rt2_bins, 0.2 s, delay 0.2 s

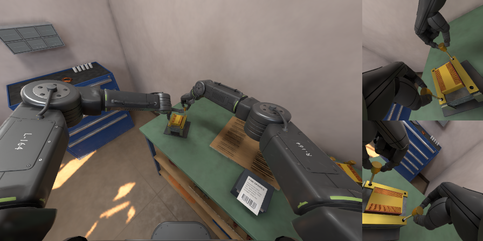R 698 -24 994, 2 2 -100, 69 72 2, 4, tips 13 28 104, 13 52 105, 6 38 53, -9 35 47, -18 35 43. L 621 71 995, 4 3 -100, -100 -1 -4, 5, tips 13 -27 104, 14 -51 105, 5 -38 53, -9 -36 47, -18 -35 43. Base. Head 0 46. Camera 140 4 1465, 69 0 -72, 0 -100 0

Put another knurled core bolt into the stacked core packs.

0 128 128 124 128 128 128 255 128 128 128 128 128 128 128 128 128 128 128 128 128 128 128 128 128 124 128 128 128 255 128 128 128 128 128 128 128 128 128 128 128 128 128 128 128 128 128 128 128 128
